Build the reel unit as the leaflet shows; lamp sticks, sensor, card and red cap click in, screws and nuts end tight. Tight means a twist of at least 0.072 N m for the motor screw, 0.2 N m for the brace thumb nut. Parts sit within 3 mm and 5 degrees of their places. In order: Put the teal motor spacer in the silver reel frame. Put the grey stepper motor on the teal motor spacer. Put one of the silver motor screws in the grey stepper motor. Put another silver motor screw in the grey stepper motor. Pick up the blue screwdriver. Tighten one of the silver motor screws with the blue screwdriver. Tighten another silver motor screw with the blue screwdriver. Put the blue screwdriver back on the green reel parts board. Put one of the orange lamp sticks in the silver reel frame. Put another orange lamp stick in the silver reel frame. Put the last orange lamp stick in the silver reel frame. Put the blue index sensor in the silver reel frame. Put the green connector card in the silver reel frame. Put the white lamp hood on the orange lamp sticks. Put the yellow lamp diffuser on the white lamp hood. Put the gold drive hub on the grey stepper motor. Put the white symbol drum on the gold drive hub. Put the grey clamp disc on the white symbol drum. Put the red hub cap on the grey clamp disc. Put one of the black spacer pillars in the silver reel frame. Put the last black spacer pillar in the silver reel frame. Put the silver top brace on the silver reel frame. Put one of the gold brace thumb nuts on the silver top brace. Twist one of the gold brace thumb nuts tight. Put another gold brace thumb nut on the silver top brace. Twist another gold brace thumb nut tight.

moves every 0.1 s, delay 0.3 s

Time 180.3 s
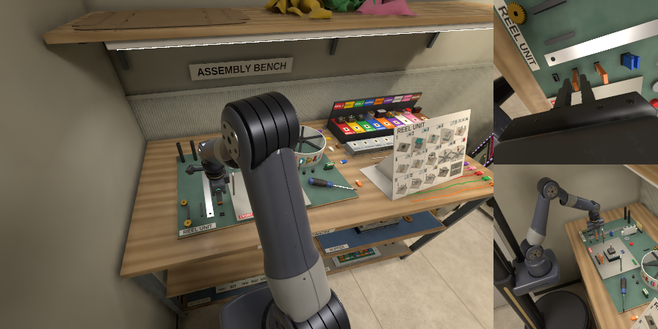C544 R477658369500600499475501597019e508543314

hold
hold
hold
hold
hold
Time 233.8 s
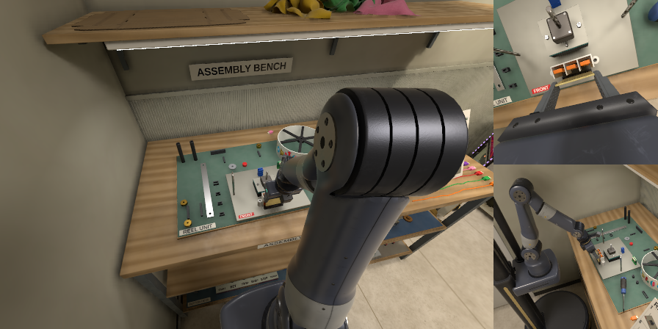C544 R530650362492594533597500523069e533530289

R499500501
hold
R500500500
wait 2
R501501499
R501502499499500500500
R500504500
R500505500
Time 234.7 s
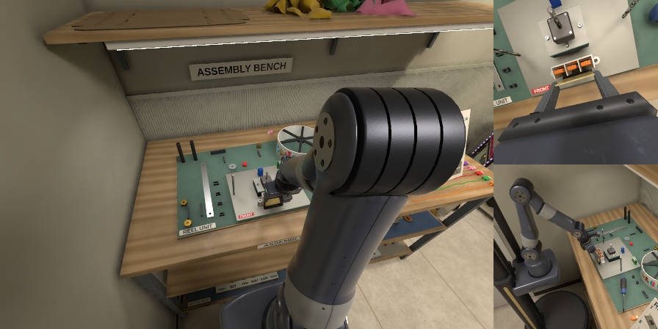C544 R530650362492594533597500523069e533530290

R500505500
R501504499
R500500500
hold
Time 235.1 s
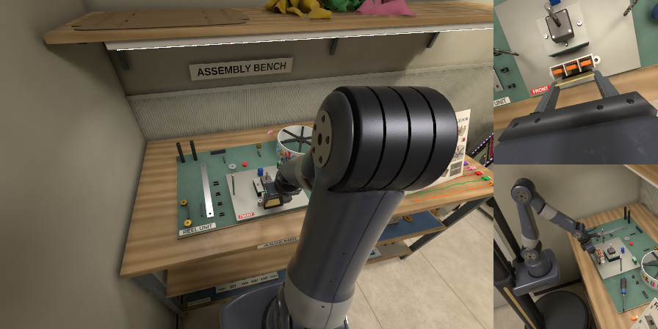C544 R530652362492595532597500523069e533530291

hold
hold
hold
hold
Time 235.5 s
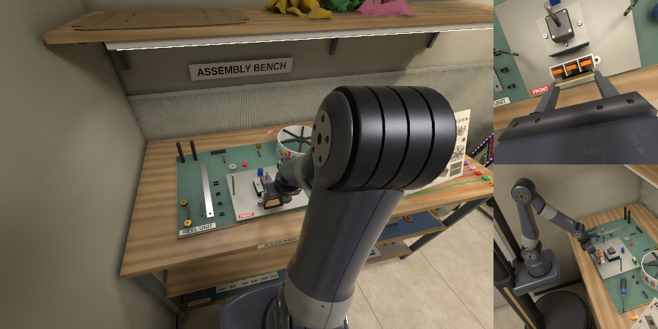C544 R530652362492594532597500523069e533530291

R501501498
R501501497
R502502498
R502502499
R502502501
hold
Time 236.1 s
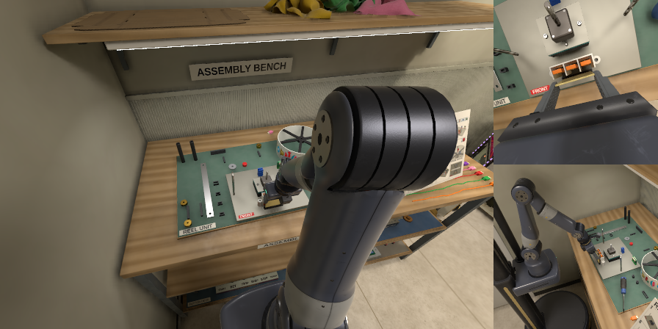C544 R530652362492594532597500523069e533530291

R501502502
R500502502
R499502502
R498502501
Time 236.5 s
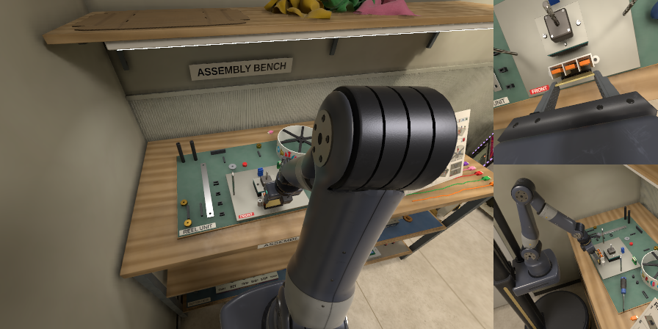C544 R530652362492594532597500523069e533530291

R497502500500500501500
hold
R498502498
hold
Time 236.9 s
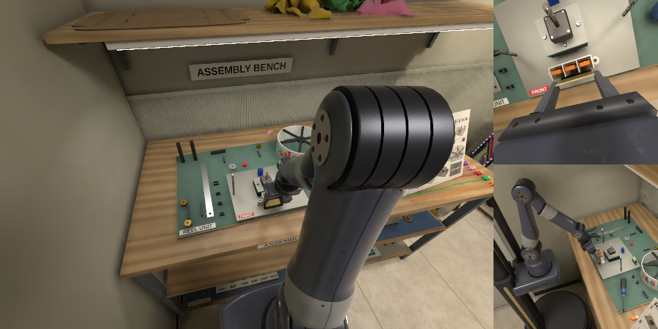C544 R530652363493594532597499523069e533530292

R500501497
hold
R501501497
hold
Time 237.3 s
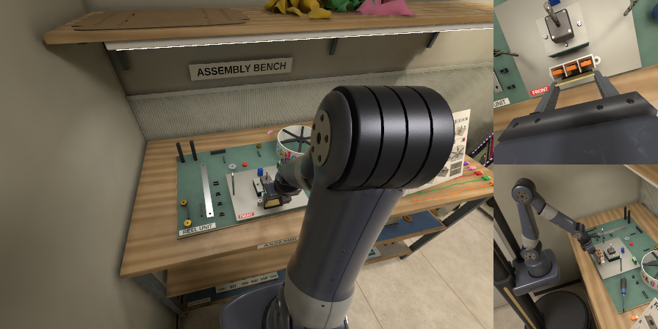C544 R530652362492594533597500523069e533530292

hold
R501500498
hold
hold
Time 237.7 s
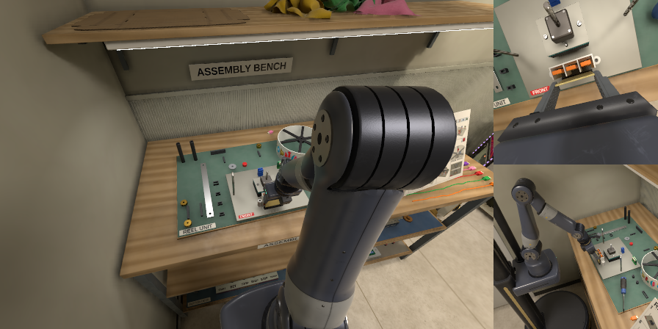C544 R530652362492594533597500523069e533530291

hold
R500501499
R500502500
R500504500
R500506500
R500504499
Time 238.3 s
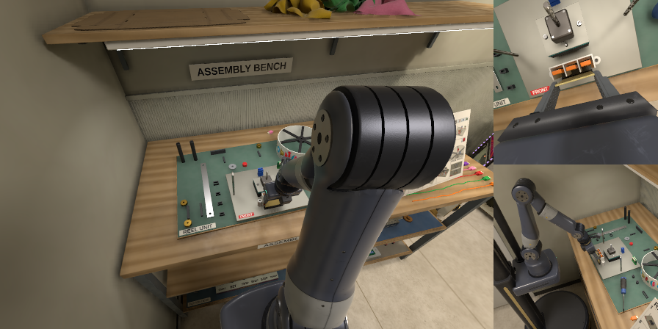C544 R530652362492594533597500523069e533530292

R500503499
R500504499
R500504499
hold
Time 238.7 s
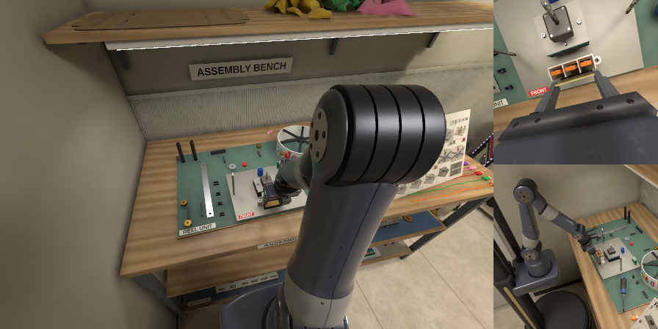C544 R530654362492594532597500523069e533531294

R500500500
hold
hold
hold
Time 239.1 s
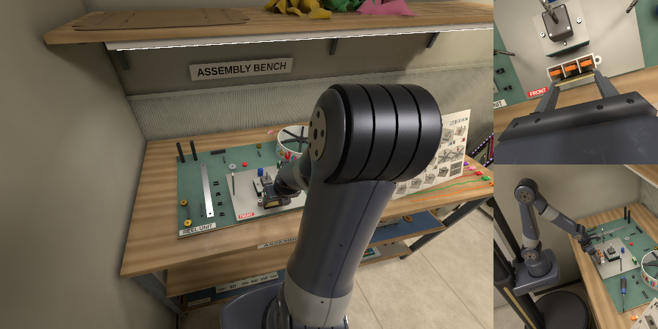C544 R530655363493594533597500523069e533531295

hold
hold
R500500499500500500510
hold
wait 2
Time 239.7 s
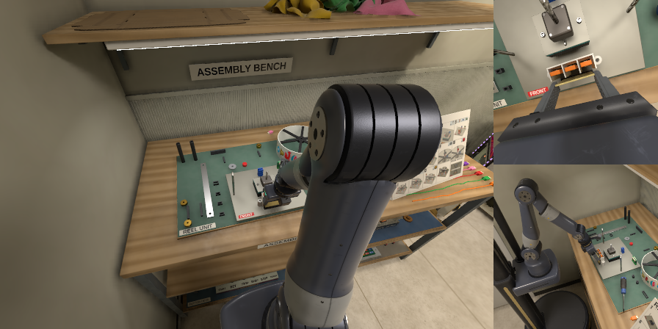C544 R530655363492594532597500523069e533531295

hold
hold
hold
hold
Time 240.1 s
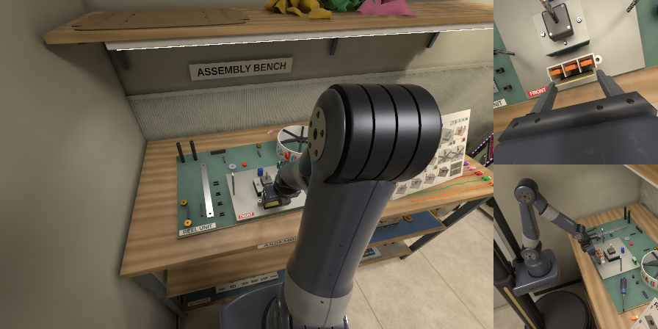C544 R530655362492594532597500523079e533531294

R500487500
R500474501
R500461506
R499458515
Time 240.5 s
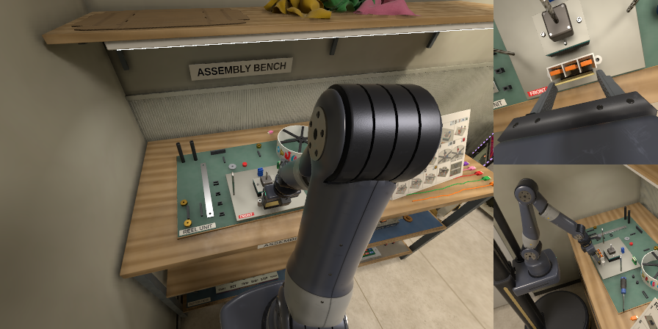C544 R530655362492594532597500523079e533531295

R497473535
R494495553500500500460
R493508564
R494509564
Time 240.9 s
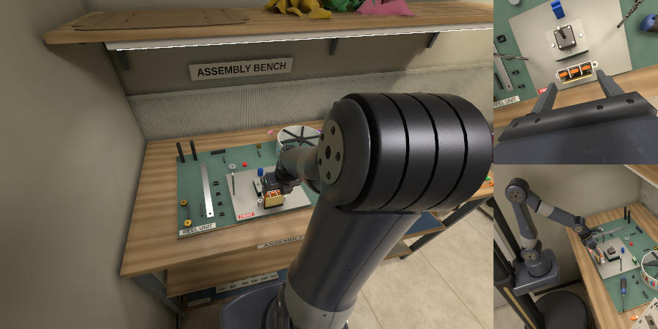C544 R529640366492594532597500523079e533529284

R494509564501499501500
R494509563
R494509562
R493509563
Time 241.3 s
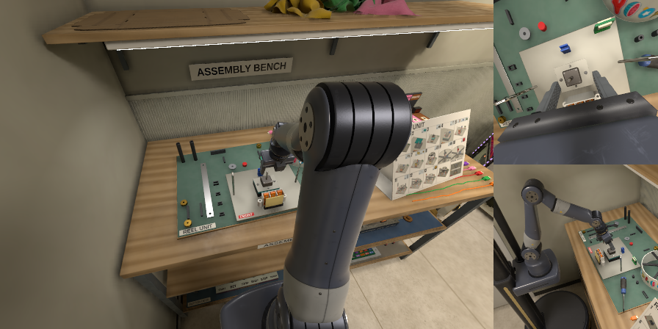C544 R527640390493595532597500523060e532534304

R493509563502500500500
R494508562
R494508563
R494509562501499500500
